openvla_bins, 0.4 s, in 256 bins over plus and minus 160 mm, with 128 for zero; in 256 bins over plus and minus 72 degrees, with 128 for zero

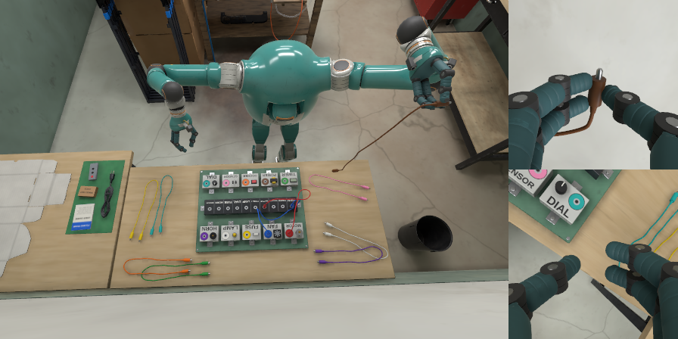R -282 -99 1010, 3 75 66, -73 47 -50, 21, tips 0 -20 146, 12 19 147, -12 18 146. L 443 -165 578, 3 93 -37, 0 -37 -93, 8, tips 0 15 146, 12 -9 146, -12 -11 147. Base. Camera 1951, -1 -38 -93

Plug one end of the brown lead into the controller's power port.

128 128 128 128 128 128 43 128 128 128 128 128 128 128 128 128 128 128 128 128 128 128 0 128 128 128 128 128 128 128 128 128 134 133 128
